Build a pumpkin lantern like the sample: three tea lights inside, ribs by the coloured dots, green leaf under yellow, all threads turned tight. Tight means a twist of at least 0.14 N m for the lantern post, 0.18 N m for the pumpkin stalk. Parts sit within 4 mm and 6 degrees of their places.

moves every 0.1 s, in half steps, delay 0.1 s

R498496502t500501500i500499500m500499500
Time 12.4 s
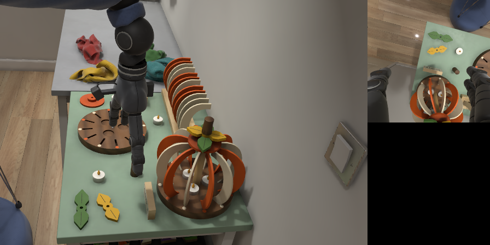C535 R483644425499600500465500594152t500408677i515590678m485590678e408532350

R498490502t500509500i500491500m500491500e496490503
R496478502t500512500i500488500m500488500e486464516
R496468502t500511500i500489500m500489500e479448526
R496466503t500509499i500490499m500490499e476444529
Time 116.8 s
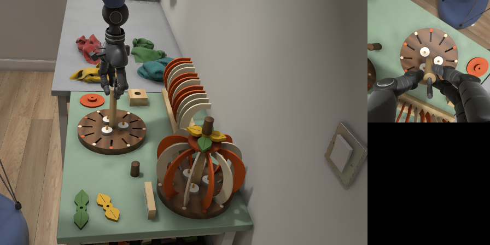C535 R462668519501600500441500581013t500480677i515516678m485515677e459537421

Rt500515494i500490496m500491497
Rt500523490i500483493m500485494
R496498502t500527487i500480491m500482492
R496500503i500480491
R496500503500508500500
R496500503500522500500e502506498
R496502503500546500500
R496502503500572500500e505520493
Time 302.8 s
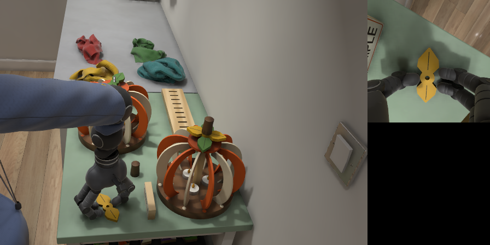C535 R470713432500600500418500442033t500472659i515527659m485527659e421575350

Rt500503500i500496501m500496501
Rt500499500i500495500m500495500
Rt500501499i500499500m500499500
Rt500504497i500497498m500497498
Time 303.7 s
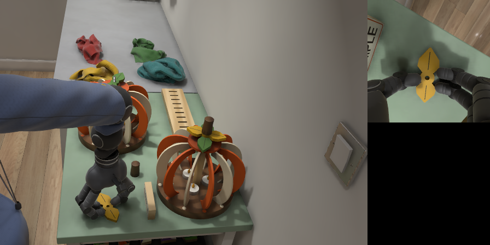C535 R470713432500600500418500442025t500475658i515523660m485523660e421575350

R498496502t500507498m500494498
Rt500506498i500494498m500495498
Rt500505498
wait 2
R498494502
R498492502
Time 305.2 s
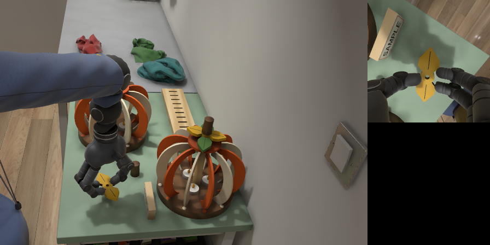C535 R468696439501600500422501438025t500475658i515523660m485522660e422568351

R477416592500480502500t500508497
R476414596500480500500
R475418594500480500500e545448562
R474418598500480502500e546448566
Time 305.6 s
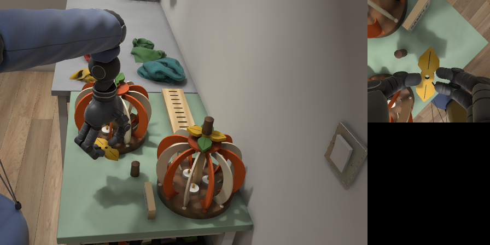C535 R464680456501600500430501428025t500475658i515522660m485522660e431559362

R476420600500478502500e546450572
R475428604500478502500e547454578
R473436608500476500500e546450588
R471450609500476500500e540430600
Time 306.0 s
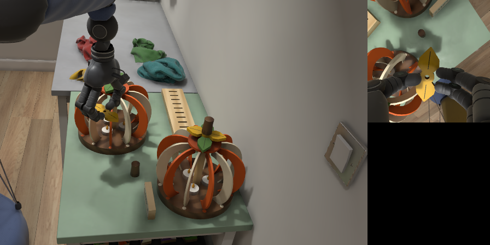C535 R459661480501600500444500417025t500475658i515522660m485522660e442546378

R473462610500476500500t500506497i500493497m500494497e536428603
R475474604500478502500i500494497e528428602
R477486592500480502500t500507497i500493497e523448591
R482492568502486500500t500508497i500492496m500493497e517476562
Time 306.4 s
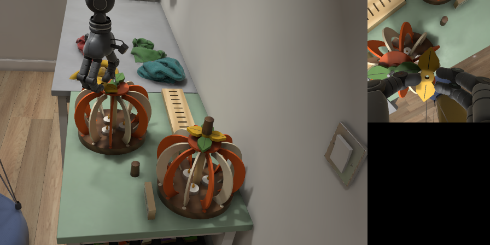C535 R454654500501600499457500410025t500475658i515522660m485522660e450531402

R489498545502490500500
R493500521t500507497i500493497m500494497
Rt500505498i500494498m500496498
hold
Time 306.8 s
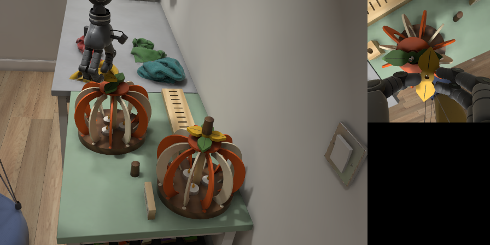C535 R451653513500600499467500406025t500475659i515522660m485522660e453527413

hold
R511498511502498500500i500494497
R528498521502494498500t500506498i500494498m500494498
R541498529504492498500
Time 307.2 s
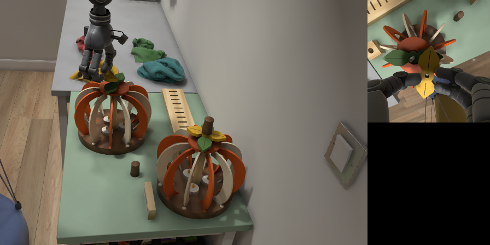C535 R452653514500600500467500406024t500475659i515521660m485522660e454527413

R543500531504492498500
R528500521502494498500
R511502511502496498500t500507497
R500504504
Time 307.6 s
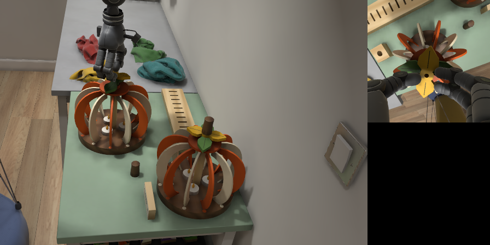C535 R461653519501600503472503404024t500474659i515520660m485521660e455529416

R498508500i500496498
R498510502t500508496i500495498m500494498
R498512502t500509496i500494498
Rt500510495i500494497m500493497
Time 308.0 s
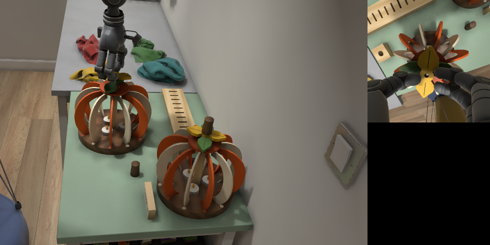C535 R461654519501600504473504404024t500474659i515520659m485521659e455530416

Rt500510496i500495498m500492497
R498508500
hold
hold
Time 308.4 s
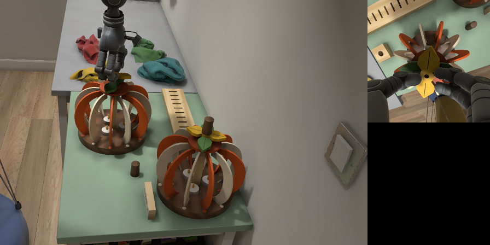C535 R461655520501600504473504404023t500475658i515519658m485522659e456530416

R498502500
R496496500
R491488495498502500500
R481484490498504500500
R466486482498506500500
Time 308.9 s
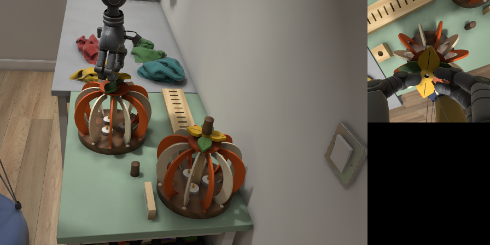C535 R461654519501600503472503404023t500475659i515519659m485522660e455530415

R454492476496508502500
R460496477496506502500
R472498485496504502500
R483500492
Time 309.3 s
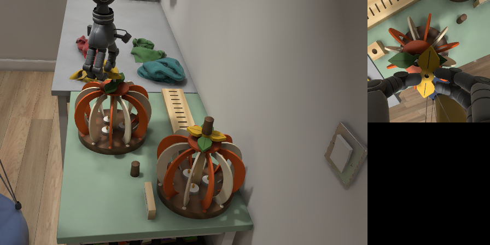C535 R454652515501600501468502405023t500475659i515519659m485522660e454528412

hold
R498498502
hold
hold
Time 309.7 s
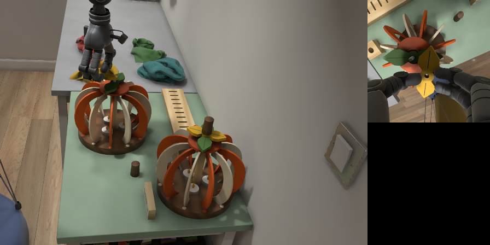C535 R451652513500600500467500406023t500475659i515519659m485522660e454528412

R505498507504500500500
R515498512510498503500
R526498517515496506500
R532500522517494506500
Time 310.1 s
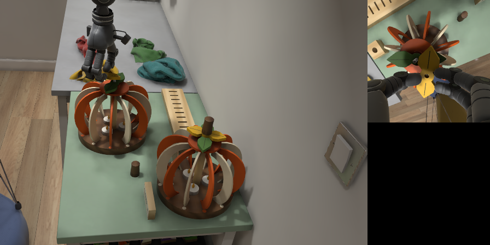C535 R454652515499600505468504405023t500475659i515519659m485522660e453530410

R531500524517494506500
R524500521516496504500t500510495i500496499
R514500514510498501500
R503500506504498500500
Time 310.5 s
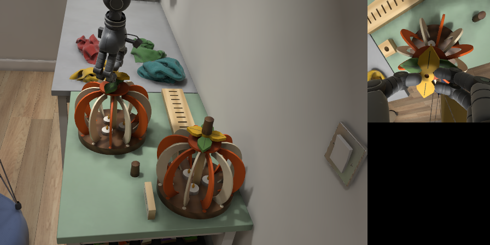C535 R460653519494599515471513405023t500475659i515519659m485522660e453536403

R498504504
R498508502
R498508502
R498506502
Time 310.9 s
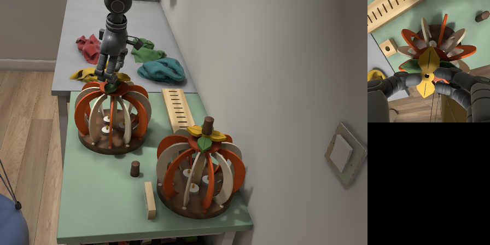C535 R460655519494598517471514405023t500476659i515519660m485522660e453538402

hold
R498500502
hold
hold
R498502502
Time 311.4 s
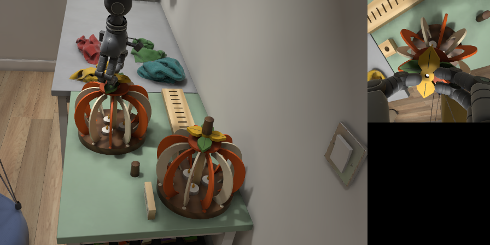C535 R461656520494598517471514405023t500476659i515519660m485522660e453539403

R498506502
R498512502
R498514502
R498510502
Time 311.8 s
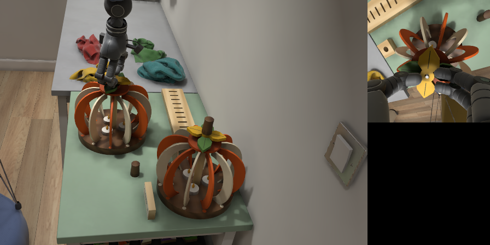C535 R461658520494598517471514405023t500476659i515519660m485522660e454540403

R498504502
hold
hold
Rt500505497i500498499m500495498
Rt500501500i500499500m500499500
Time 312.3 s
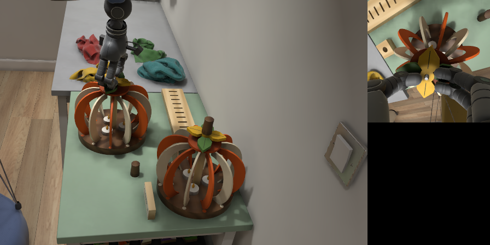C535 R461659520494598516471514405023t500475659i515519659m485522660e454541403

Rt500498500i500502500m500502500
Rt500497500i500503500m500503500
Rt500496500i500505500m500505500
Rt500492501i500511501m500508500
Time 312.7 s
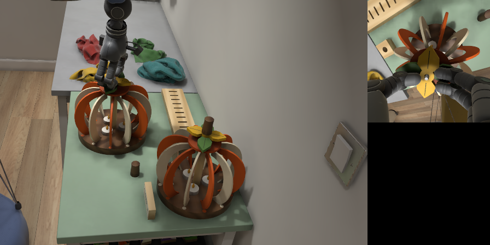C535 R461659520494598517471514405027t500473659i515520658m485525660e454541403

Rt500493500i500514502m500509500
Rt500496499i500514502m500509500
Rt500499499i500512502m500507500
R496500500i500510502
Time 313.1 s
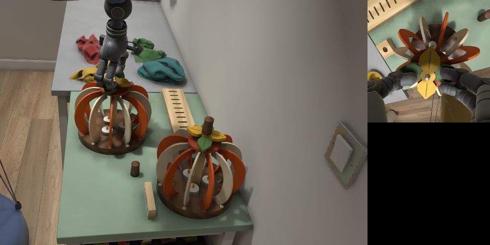C535 R461659520494598516472514405042t500467659i515529658m485532660e454541403

Ri500507503
Rm500501500
Rm500499500
Ri500503503m500498500
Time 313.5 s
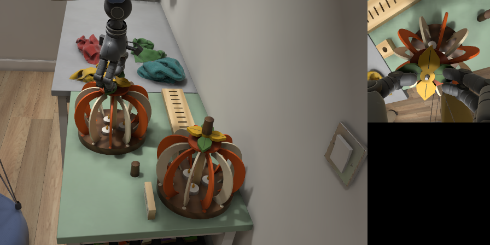C535 R461659519494598516472514405046t500467659i515535659m485536660e454541403

R498496502t500501500i500501502
R498494502t500503499i500498501m500496500
R496486500500502500500t500505498i500496499m500495499
R496474498500506500500t500505498i500495498
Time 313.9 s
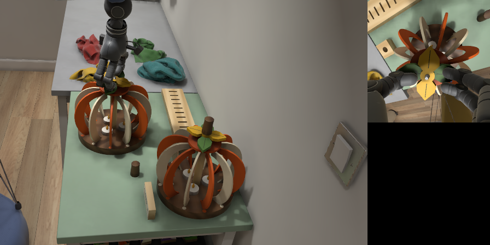C535 R461658519494598516471514405043t500468658i515534660m485534660e454540403

R496468485500520500500t500498501i500498500m500499500
R496470469498538500500
R494480449498560502500m500501501e472496446
R496494433496582502500e469502436
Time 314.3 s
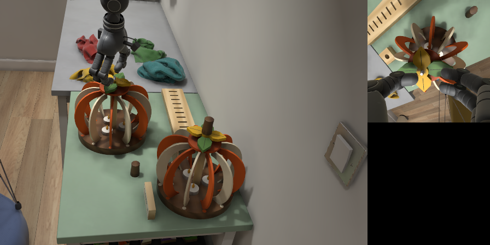C535 R460652515497599517453513413041t500468658i515532660m485531659e451538398

R495506421496598503500e468514434
R498514417495602505500e469520438
R504518420495602505500e472522444
R513520425497604506500e475524453
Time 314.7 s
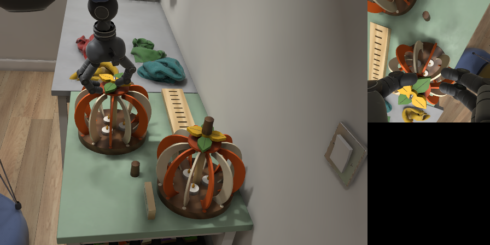C535 R460654497505599513407509465042t500467659i515532660m485532660e445540385

R528524431497608506500e482526464
R548526439499610506500e487524472
R559530445499610508500e492506485
R566530450501608506500e495494495
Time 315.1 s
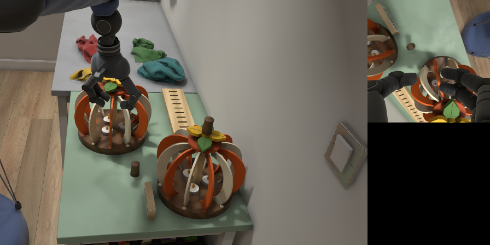C535 R468660482508599506410505542042t500467659i515532660m485532660e441545377

R568536454502602504500e499512494
R561550459502592504500e503538488
R548570466502574502500e509552493
R533592476502552500500e512556499
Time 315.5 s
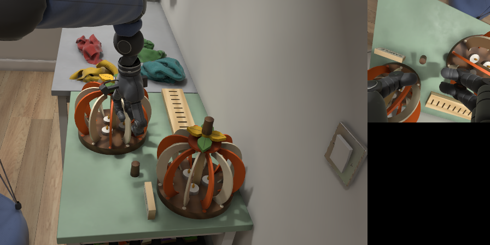C535 R482670472506600502460501591042t500467659i515532660m485532660e440547376

R520602488502530498500
R506598499500514498500
R500580504
R496556503e504550497
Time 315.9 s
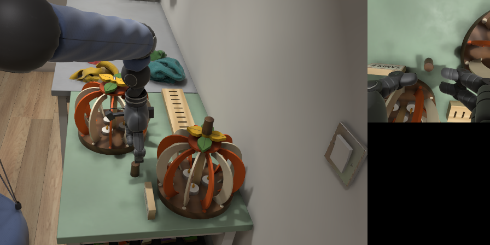C535 R486691469506600501479500598042t500467659i515532660m485532660e444559377

R496532502
hold
hold
hold
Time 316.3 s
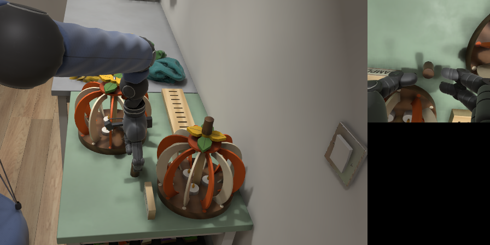C535 R486698469507600501479500598042t500467659i515532660m485532660e445566377

R500498502
R500500502t500502500m500499500
R498506502t500504499i500498500m500498500
R498516502t500502500i500499500m500499500
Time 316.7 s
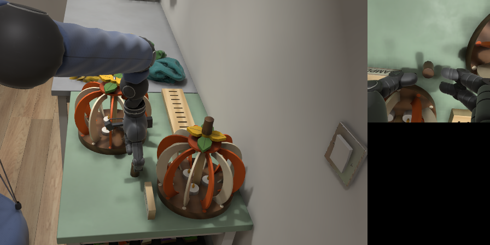C535 R486698470507600501478500598041t500468659i515532660m485531660e445566377

R498526500t500503499i500497499m500498499
R498532500t500499500i500499500m500499500
R498532502
R500526502
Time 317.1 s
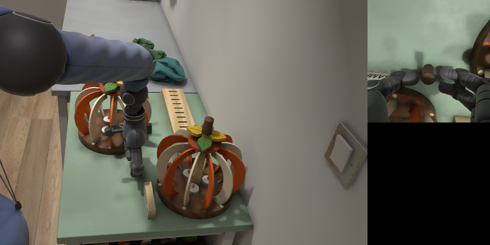C535 R486705469507600501478500598037t500470658i515530659m485530659e446569378

R498516502
hold
R498498502
hold
hold
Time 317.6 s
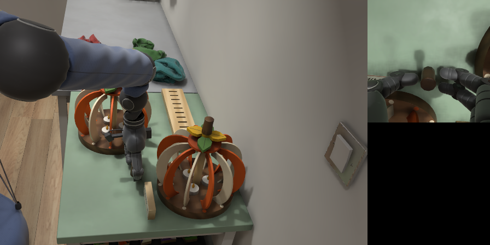C535 R486708469507600501478500598038t500469658i515530660m485530660e446572379

Rt500505500i500495500m500495500
hold
hold
Rt500503500i500495500m500495500
Ri500495500m500495500
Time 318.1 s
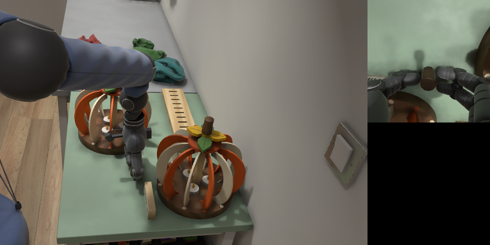C535 R486708469507600501478500598029t500473658i515525660m485525660e446572379

Rt500502500
Rt500503500i500495500m500495500
Rt500504500i500495500m500495500
Rt500504500
